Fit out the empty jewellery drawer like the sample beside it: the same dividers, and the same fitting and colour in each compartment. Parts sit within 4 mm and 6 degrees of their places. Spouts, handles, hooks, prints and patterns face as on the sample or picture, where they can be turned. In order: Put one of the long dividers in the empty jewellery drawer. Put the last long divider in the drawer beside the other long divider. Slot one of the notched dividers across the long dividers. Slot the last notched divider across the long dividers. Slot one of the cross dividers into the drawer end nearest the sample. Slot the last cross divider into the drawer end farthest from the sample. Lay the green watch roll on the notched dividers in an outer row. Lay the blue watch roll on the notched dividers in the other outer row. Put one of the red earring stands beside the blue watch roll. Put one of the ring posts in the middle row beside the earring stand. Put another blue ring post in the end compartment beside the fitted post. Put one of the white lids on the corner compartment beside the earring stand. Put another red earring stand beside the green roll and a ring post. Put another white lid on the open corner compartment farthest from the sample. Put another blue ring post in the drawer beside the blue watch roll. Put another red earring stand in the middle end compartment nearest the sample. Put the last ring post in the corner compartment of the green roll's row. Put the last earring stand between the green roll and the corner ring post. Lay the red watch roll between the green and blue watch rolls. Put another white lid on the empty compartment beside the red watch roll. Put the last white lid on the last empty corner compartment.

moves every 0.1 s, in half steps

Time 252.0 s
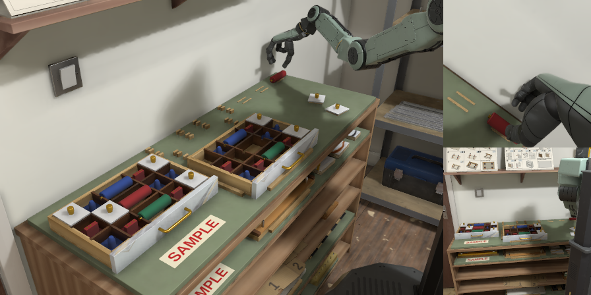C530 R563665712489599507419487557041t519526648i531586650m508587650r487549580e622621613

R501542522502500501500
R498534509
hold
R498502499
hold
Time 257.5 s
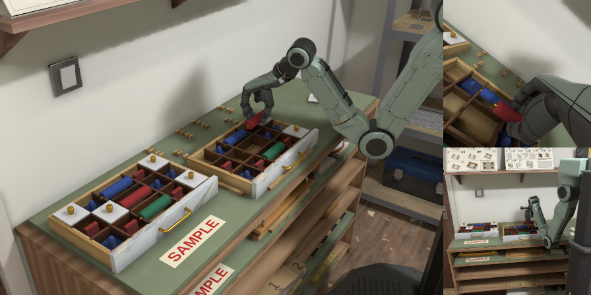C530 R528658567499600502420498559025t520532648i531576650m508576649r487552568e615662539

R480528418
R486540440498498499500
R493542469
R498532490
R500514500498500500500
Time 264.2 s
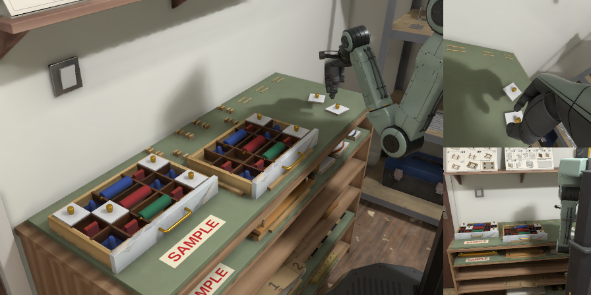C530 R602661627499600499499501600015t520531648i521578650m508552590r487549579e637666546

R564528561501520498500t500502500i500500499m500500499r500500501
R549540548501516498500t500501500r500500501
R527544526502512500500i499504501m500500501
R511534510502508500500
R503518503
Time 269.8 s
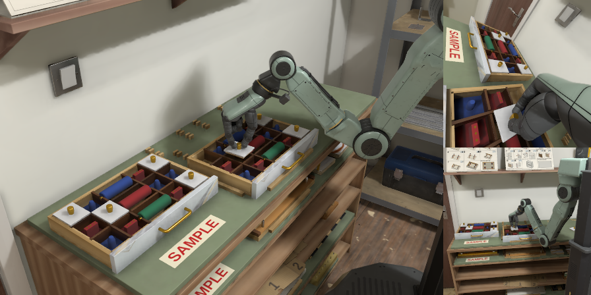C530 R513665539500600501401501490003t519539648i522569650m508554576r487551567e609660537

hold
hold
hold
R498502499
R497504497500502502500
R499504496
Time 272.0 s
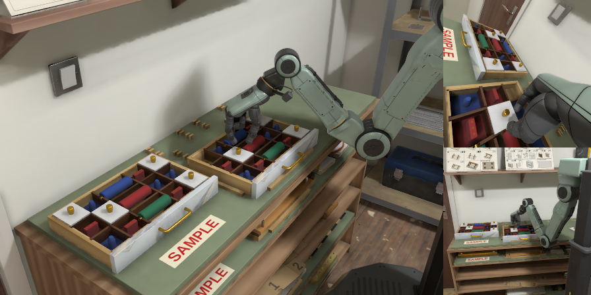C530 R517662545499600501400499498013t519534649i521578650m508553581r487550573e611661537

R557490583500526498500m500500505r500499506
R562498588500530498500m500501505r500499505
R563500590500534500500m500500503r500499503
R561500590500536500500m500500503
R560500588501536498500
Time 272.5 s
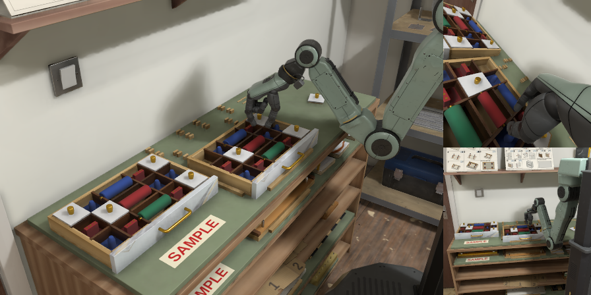C530 R534661569499600500404499528013t519533649i521578650m508552588r487549579e621663541

R560502586501536498500m500500502
R555502583501538498500
R554500582501538498500
R554500578501538498500
R554500578502538500500
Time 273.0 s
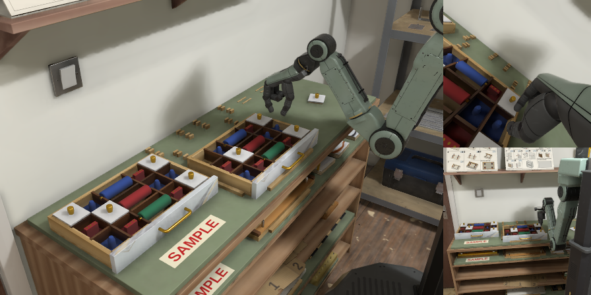C530 R549661592500600500420500560013t519533649i521578650m508552589r487549579e627665544

R554500578502536500500
R552500578500536500500
R552500578500538498500
R552500578501538498500
R552500578502538500500
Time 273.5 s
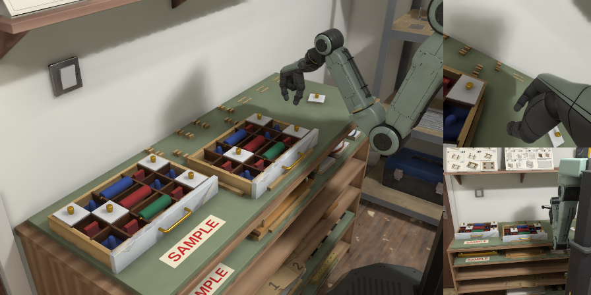C530 R564661613499600500446500584013t519533649i521578650m508552589r487549579e629664548

R554500580502538500500
R556500581501536498500
R555500583501536498500
R558500587502538500500
R560500588502538500500
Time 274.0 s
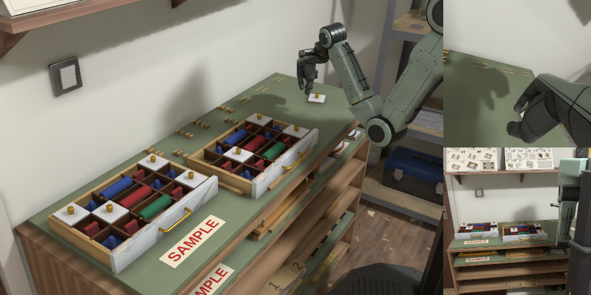C530 R580661636499600500479500598013t519533649i521578650m508552589r487549579e628662556

R561500590501536498500
R561504590501532498500
R557516585502530500500
R549530575502526500500
R532540550502520500500
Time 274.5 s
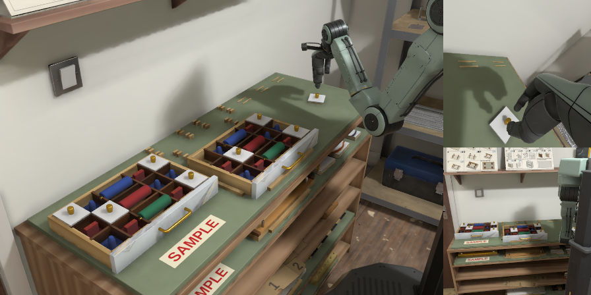C530 R595666659499600499507501600013t519533649i521578650m508552589r487549579e629659567

R516540525502512500500
R506526509
R500508502502502500500
hold
hold
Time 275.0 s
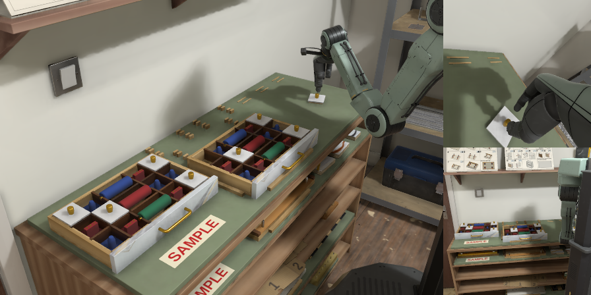C530 R596670661500600500511500599013t519533649i521578650m508552589r487549579e630660566

R499508494
R500516492
R501524494
R500528498t500502500
R500526500t500505500i500496500
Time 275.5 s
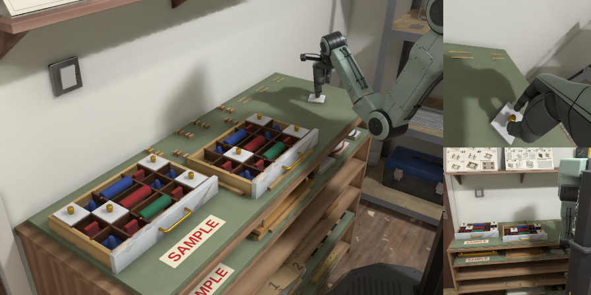C530 R596676660500600500511500599012t519534649i521578650m508552589r487549579e631661563

R500520500
R500512500t500504500i500496500
Rt500504500i500496500
Rt500504500i500496500
Rt500504500i501496500
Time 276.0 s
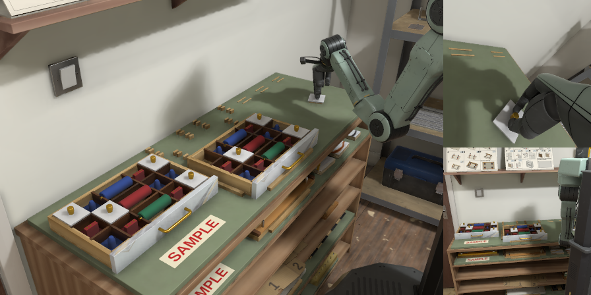C530 R596678660500600500511500599003t519540649i521573650m508552589r487549579e632661561

Rt500501500i500499500
Rt501504498i501496498m500500499r500500499
Rt501508497i501492497m500500496r500500496
Rt501510497i501491497
R500498500t501509498m500500496r500500496
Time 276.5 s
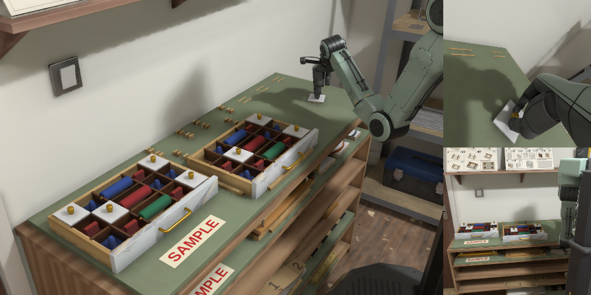C530 R596678660500600500511500599001t520542648i521571650m508553586r487549576e632661561

R500480498t500507498i501493498m500500496r500500497
R497458497500498500500m500500496r500500497
R491434490500492500500m500500496r500501497
R483420479500488498500t501506498m500500496r500501497
R466424461500486498500i501494498m500500496r500501497
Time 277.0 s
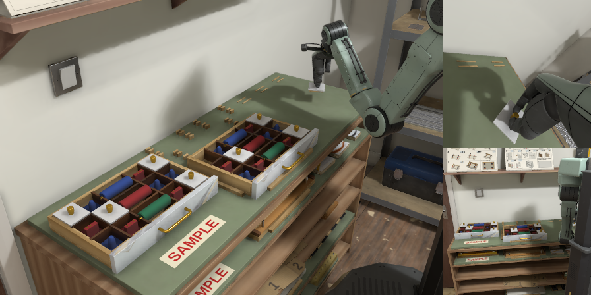C530 R593663656500600501505499600002t519541648i521571650m508553579r487550571e629659566

R447440443500484500500m500500497r500501497
R438462429498482500500m500501497
R432482422498480500500r500501498
R429494420498478500500
R429500420498476500500
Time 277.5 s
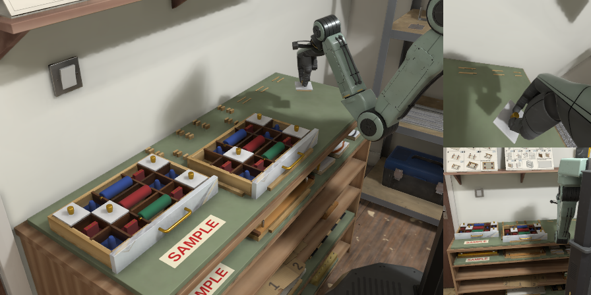C530 R575655636500600501486499599002t519541648i521571649m508554576r487551568e623660561

R429500420498476500500
R429502420498476500500
R429502420498476500500
R431500420498476500500
R432500422498476500500
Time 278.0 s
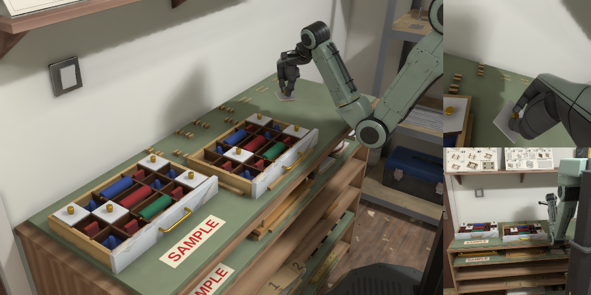C530 R558656616500600501466500594002t520541648i521571649m508554576r487551568e619661553

R430500422498474500500
R429500420498474500500
R429500420499474502500
R429500420499474502500
R432500422498474500500
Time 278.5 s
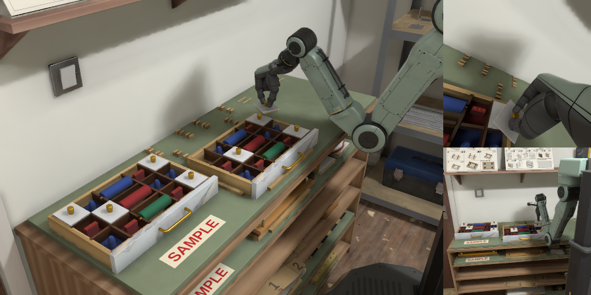C530 R537656592500600501442500582002t520541648i521571649m508554576r487551568e613660546

R432500422500476500500
R430500422500476502500
R430500422499476502500
R432500422498476500500
R432500422498476500500
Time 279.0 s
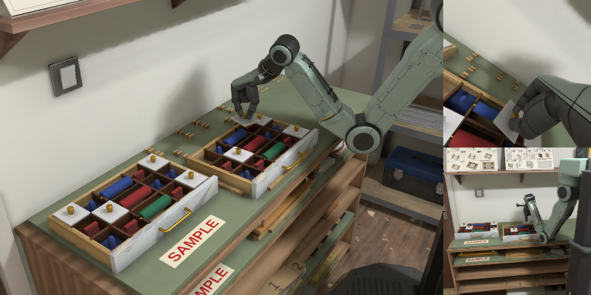C530 R518656570501600501425500566002t520541648i521571649m508554576r487551568e605658541

R430500422499478502500
R432500422499478502500
R432500422498480500500
R430502422498482500500
R432506424499482502500
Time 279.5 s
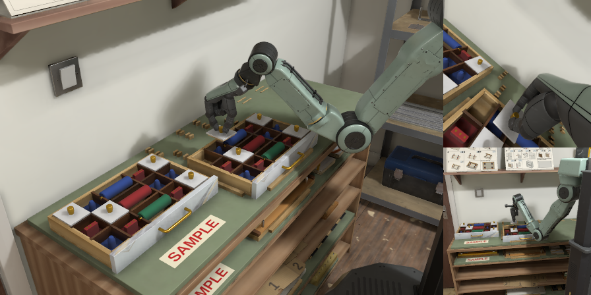C530 R499656548501600500414501551002t520541648i521571649m508554576r487551567e595653534

R439518432500484502500
R450532444500486502500
R471538466499490502500
R489536488
R498522499499498502500
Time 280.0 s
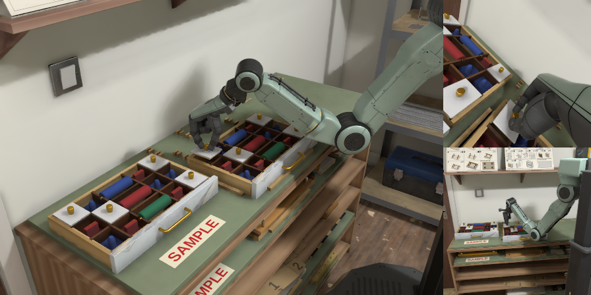C530 R490665537501600500409500542002t520541648i521571649m508554576r487551568e592651530

R500508502
hold
hold
R501502498500502502500
R503504497502504501500
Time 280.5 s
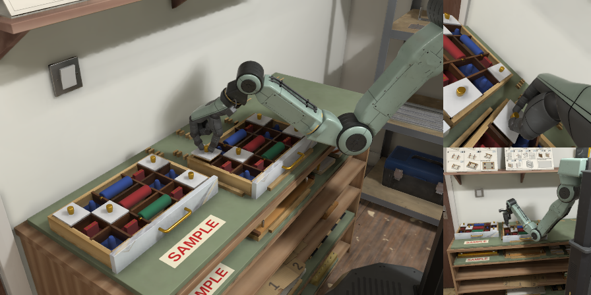C530 R490666537499600501410499543002t520541648i521571649m508554576r487551567e593652530

R503506497
R500506498500502500500
R500508500
R500510502
R500510502
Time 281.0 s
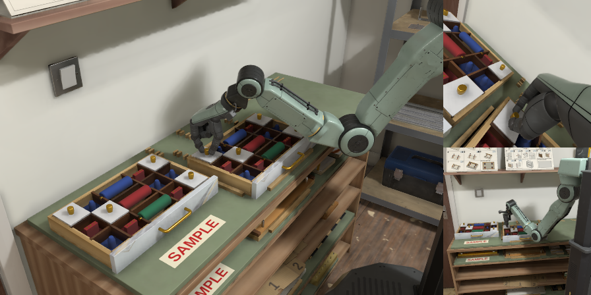C530 R490668537499600501410499544002t520541648i521571649m508554576r487551567e595653529

R500508500t501504499i500496499
Rt500501500i500499500
R500500500t500499500i500501500
hold
Rt500499500
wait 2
R500478500t500498500i499503500
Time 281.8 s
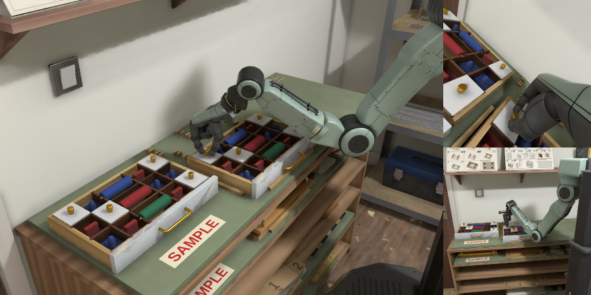C530 R490669537499600501410499544005t519539648i521573650m508554576r487551567e595653529

R500454500t500493500i499507500m500499503r500499503
R500430500t500489500i498511500m500500505r500499506
R500418500t500487500i499512500m500497507r500499506
R500428500t500489500i499511500m499499508r500499507
R500450500t500493500m499500507r500499506
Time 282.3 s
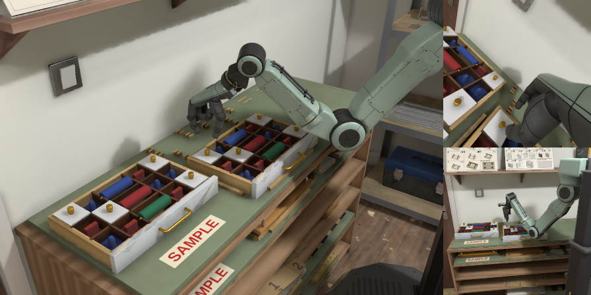C530 R490651537499600501410499544025t519525648i520587650m508551584r487549575e587648529

R500474500m500501506r500499505
R500490500m500500503
Rm500500502
hold
hold
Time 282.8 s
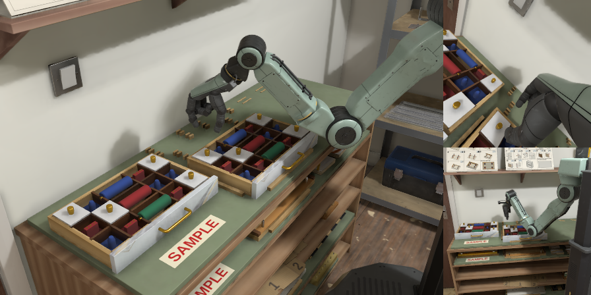C530 R490647537499600501410499544030t519522648i519591650m508552589r487548579e585646529

hold
hold
hold
hold
hold
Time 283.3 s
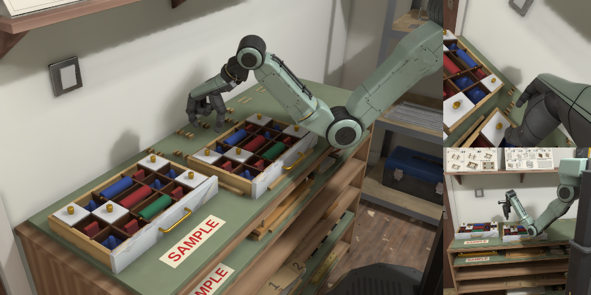C530 R490648537499600501410499544031t519522648i519591650m508552589r487548580e585646529

done
